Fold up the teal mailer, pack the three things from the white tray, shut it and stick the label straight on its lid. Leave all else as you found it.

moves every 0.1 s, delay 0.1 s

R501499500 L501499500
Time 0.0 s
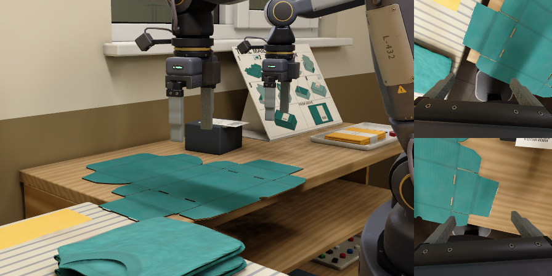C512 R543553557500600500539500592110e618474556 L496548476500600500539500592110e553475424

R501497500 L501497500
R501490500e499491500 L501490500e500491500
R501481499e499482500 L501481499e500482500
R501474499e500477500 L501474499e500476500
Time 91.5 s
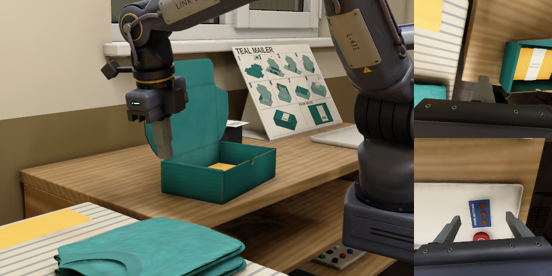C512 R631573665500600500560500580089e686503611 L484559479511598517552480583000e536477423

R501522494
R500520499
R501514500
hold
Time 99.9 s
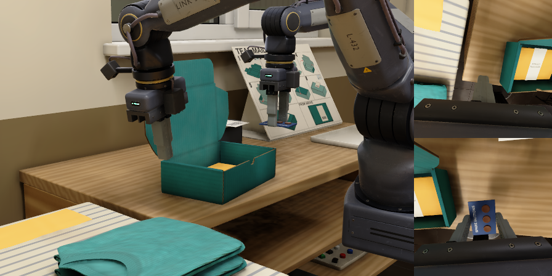C512 R541558559500600500553500585049e602490607 L484559479511598518552479583000e536477423

R458500444e447511456
R456503442e450514451
R456505444e455517447
R457508445e460519444
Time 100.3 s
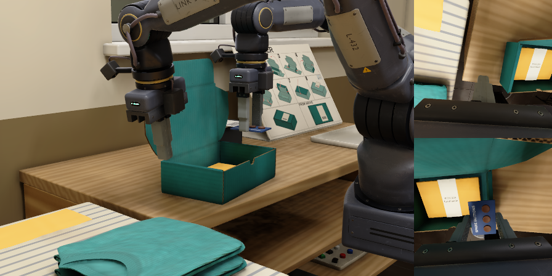C512 R523557535501600500553499585049e580494589 L484559479511598518552479583000e536477423

R466514456e470519453
R475521467e478519464
R485530482e486520481
R493535493e491519494
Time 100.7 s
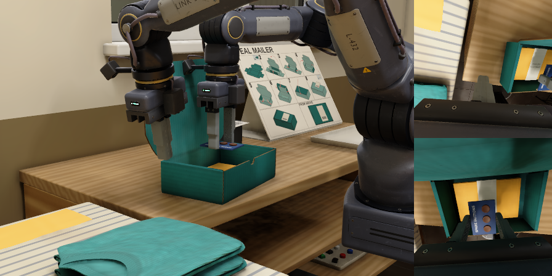C512 R508563516501600500553499585049e566502568 L484559479511598518552479583000e537477423

R499531498e494516500
R501522500
R501514501
R501508501500500500512
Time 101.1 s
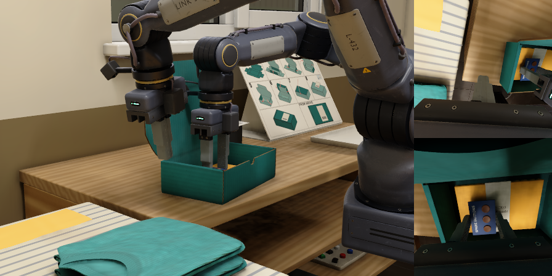C512 R506576514500600500553500585049e563508567 L484559479511598518552479583000e537477423

hold
R502500500
hold
hold
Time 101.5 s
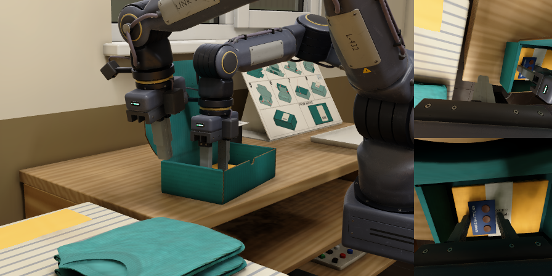C512 R506578514500600500553500585060e563509567 L484559479511598518552479583000e537477423

hold
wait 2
R501483500
R502466501
R506454504
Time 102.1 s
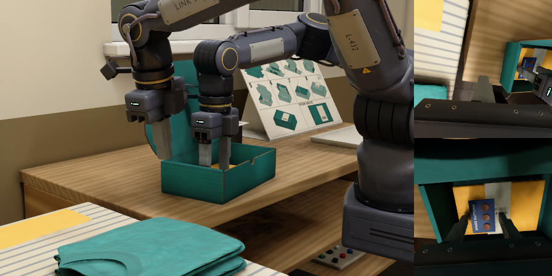C512 R506574514500600500553500585061e563508567 L484559479511598518552479583000e537477423

R513456511500500500505e512479511
R527467527e520480533
R540482544e531480552
R549491554e541480559
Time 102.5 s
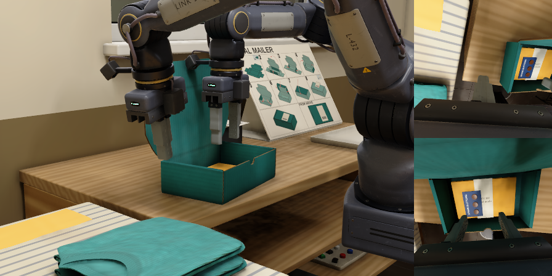C512 R514559521500600500553500585064e569499573 L484559479511598518552479583000e536477423

R553494555e547482556
R553496553e551485552
R553497553e555486546
R553498552e560487541
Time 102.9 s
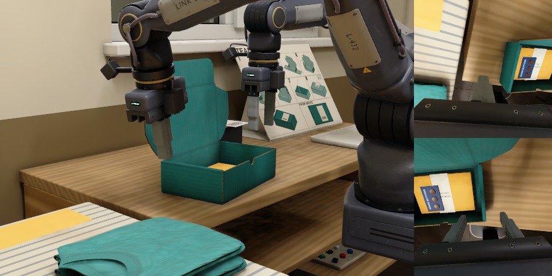C512 R534557543499600500553500585066e588491595 L484559479511598518552479583000e537477423

R554499552500501500500e565489535
R554500552e570490529
R554500552500501499500e573490521
R553500551500501499500e574491513
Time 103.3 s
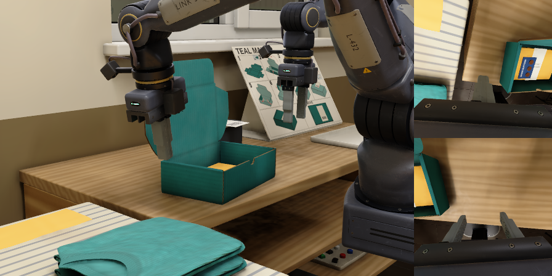C512 R556556564499600500554501584066e615486610 L484559479511598518552479583000e536477422

R554501552500502499500e577492505
R554502551e577494497
R554503551500502500500e575497490
R554503551e571500485
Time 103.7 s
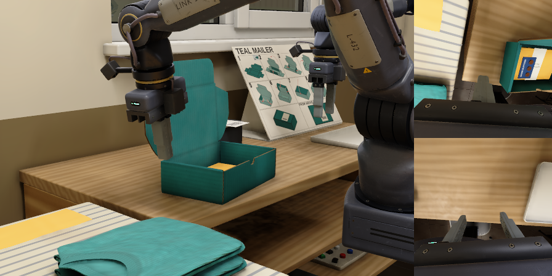C512 R578557585499600500555500583066e646483612 L484559479511598518552479583000e536477422

R554503552e565505482
R554504551500501499500e559512482
R554505552500502499500e555517483
R552506550501502500500e547519484
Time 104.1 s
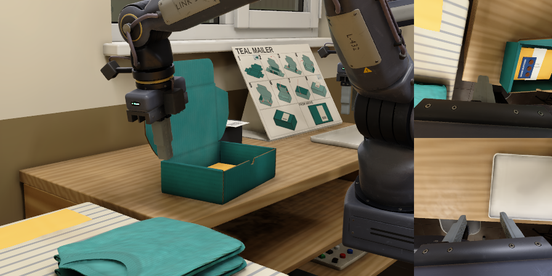C512 R600558606500600499557501582066e675485605 L484559479511598518552479583000e536477422

R553506551501502500500e542520483
R554507550e536520484
R553509550500502500500e529520487
R552511550e524519490
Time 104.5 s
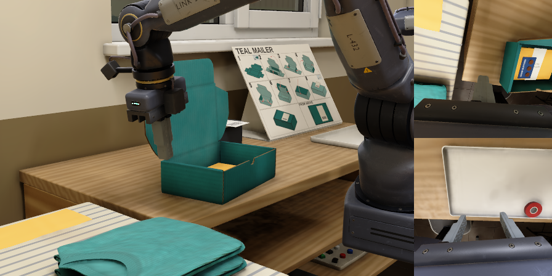C512 R622561627499600500559501581066e693493598 L484559479511598518552479583000e536478422

R552515549e519521494
R549523546501501499500e515523499
R545529542e511525503
R527521525
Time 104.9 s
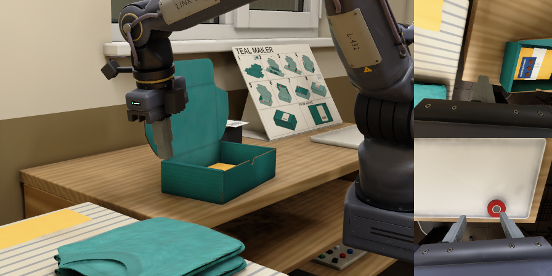C512 R643569646500600499560501580066e701502595 L484559479511598518552479583000e536477422

R511509510
hold
hold
hold
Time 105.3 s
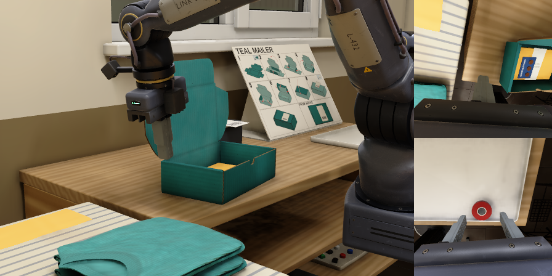C512 R647573650500600500560500580066e703506596 L484559479511598518552479583000e536477422

hold
hold
R499499499
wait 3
R499504499500510500500
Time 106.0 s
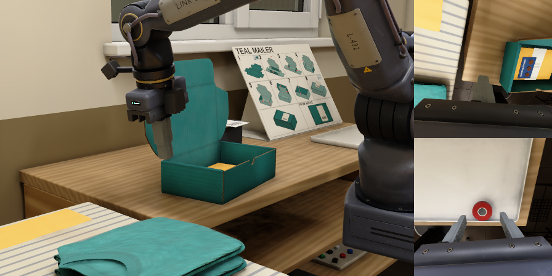C512 R647573650500600500560500580066e703506596 L484559479511598517552480583000e536477422

R498510498500519500500
R498517498500515500500
R499521498e502511504
R500519499
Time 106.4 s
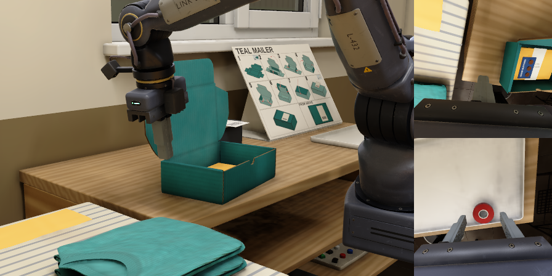C512 R646577650500600500573500568066e702506597 L484559479511598518552479583000e536477422

R500514500500500501478
R500507500
hold
R501500499
